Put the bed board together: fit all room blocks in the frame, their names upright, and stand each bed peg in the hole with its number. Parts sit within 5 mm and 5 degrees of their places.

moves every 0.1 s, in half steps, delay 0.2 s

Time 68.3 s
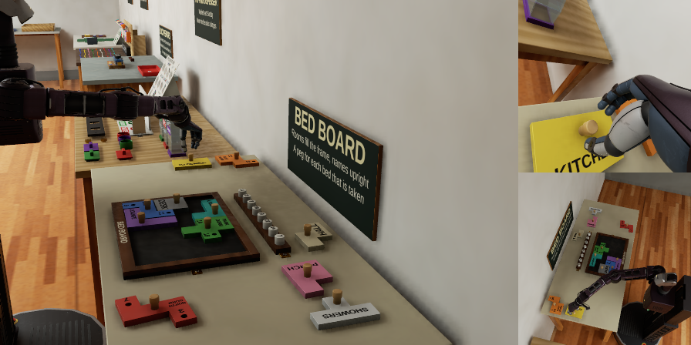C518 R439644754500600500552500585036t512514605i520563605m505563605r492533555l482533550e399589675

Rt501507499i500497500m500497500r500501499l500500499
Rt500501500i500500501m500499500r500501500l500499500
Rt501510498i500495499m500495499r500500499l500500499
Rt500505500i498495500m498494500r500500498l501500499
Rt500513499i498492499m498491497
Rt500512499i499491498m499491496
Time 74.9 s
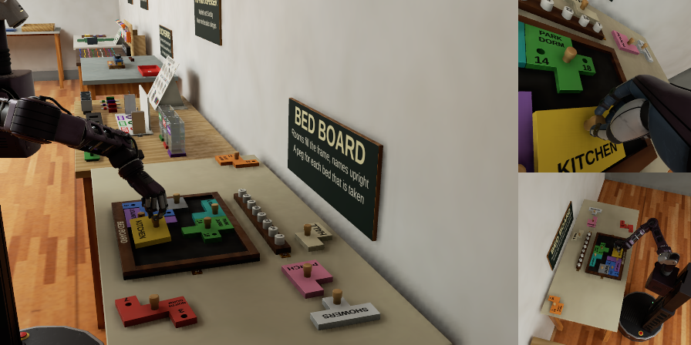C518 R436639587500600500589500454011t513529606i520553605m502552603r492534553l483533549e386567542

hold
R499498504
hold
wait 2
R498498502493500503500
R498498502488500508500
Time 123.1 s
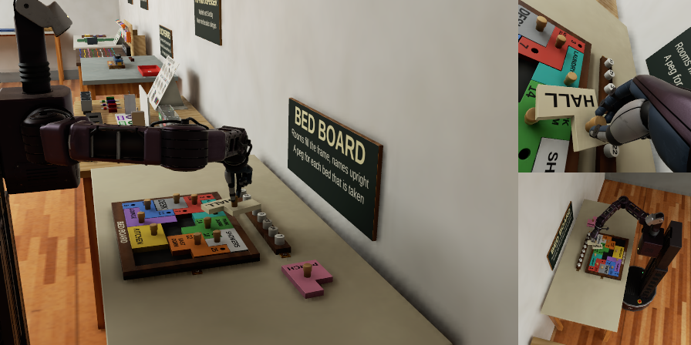C518 R484631599499600500502500600012t513528605i519552604m504552603r492534555l482533550e467575514

R451500510500446500500e506510520
R451500508500446500500
R451498508500446500500
R449498509500446500500
R449500509500444500500
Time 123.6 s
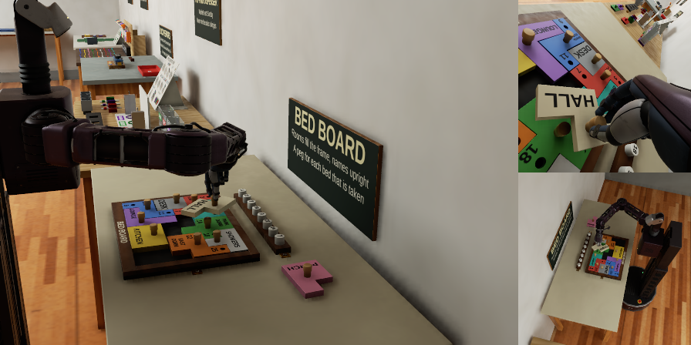C518 R471631601500600500453500588012t513528605i519552604m504552603r492534555l482533550e468578519

R449500509500446500500
R451500510498448500500e505502540
R453504508498450500500e505498542
R457512507498456500500e504498540
R470520506498468502500e503494533
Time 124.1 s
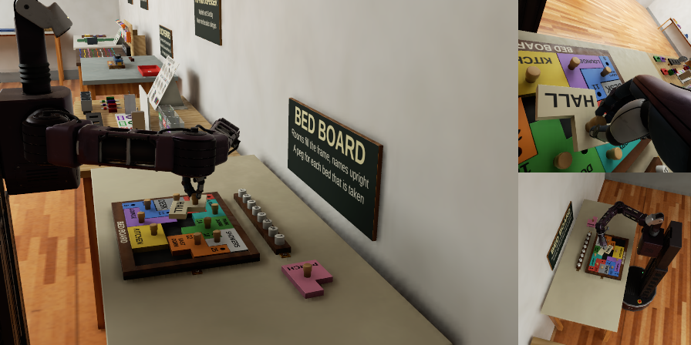C518 R458631603500600499417501556012t513528605i519552604m504552603r492534555l482533550e470580529

R483528504498482502500e501500523
R491534502
R494536501498498500500
R498526502
hold
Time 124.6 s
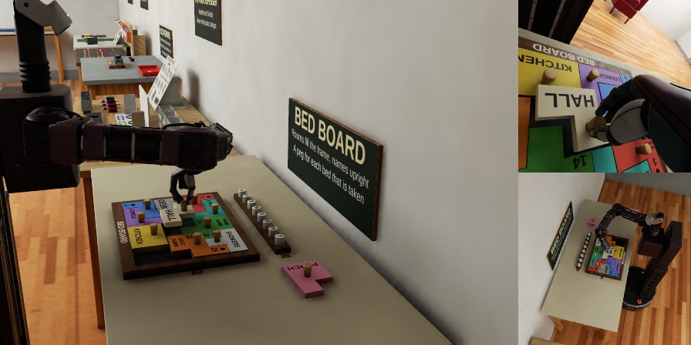C518 R453638604500600498407501537012t513528605i519552604m504552603r492534555l482533550e470582535

R498500502
hold
hold
R500496500500502498500
R500496498501504496500
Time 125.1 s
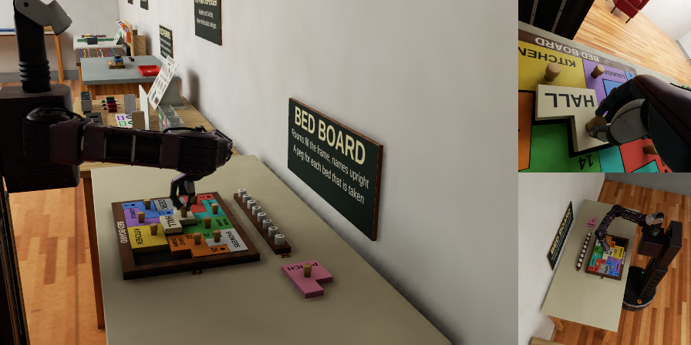C518 R453640604500600497407501537012t513528605i519552604m504552603r492534555l482533550e470583535

R501496496501504496500
R501498496501502496500
R500502500
R498506502
R498508502500502500500
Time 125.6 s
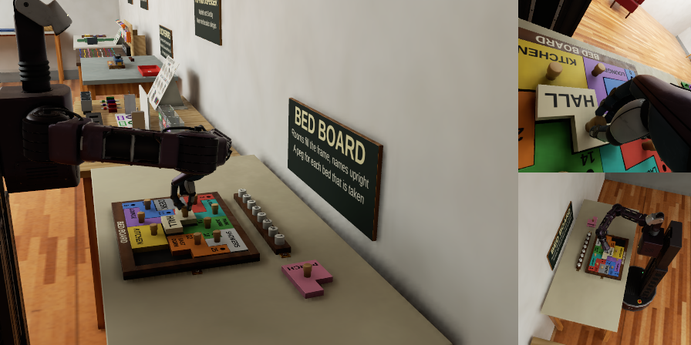C518 R454640603503600498408503539012t513528605i519552604m504552603r492534555l482533550e470582533

R498510502
R498510502
R498508502
R498510502
R498512500
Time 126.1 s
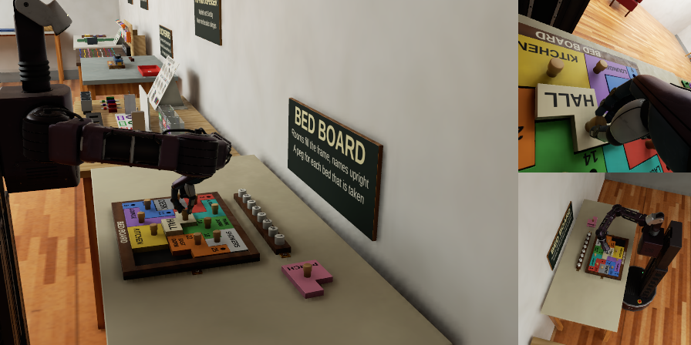C518 R454643603503600498409503540012t513528605i519552604m504552603r492534555l482533550e470583533

R498510500
R498508498
R498508498
R498508498
hold
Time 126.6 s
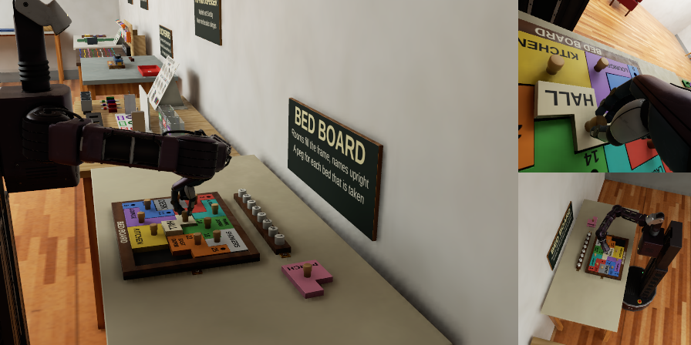C518 R454644604503600499409503540012t512528605i519552604m503552603r492534555l482533550e470584534

hold
Rt501515495i499493497m501492496
Rt500505499i500497499m500497499
Rt500499500i500501500m500501500
Rt500497500i500503500m499503500
R498500502t500496499i500505500m500505500
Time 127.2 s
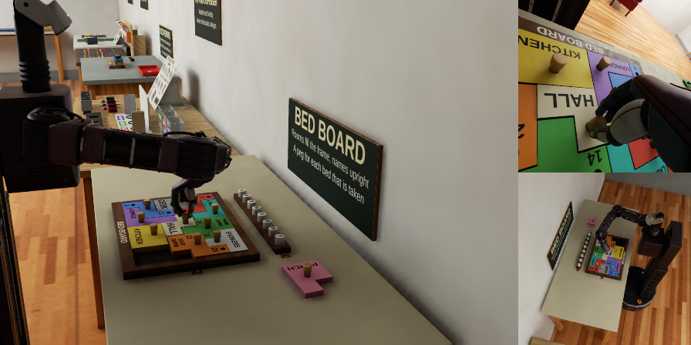C518 R454645603503600498409503540014t512526606i519553604m503553603r492534555l482533550e470585533

Rt500481498i500517501m500517501
Rt500485499i501514501m501514502
Rt500490500i501507501m502507502
Rt500498500
Ri500499500m501499500
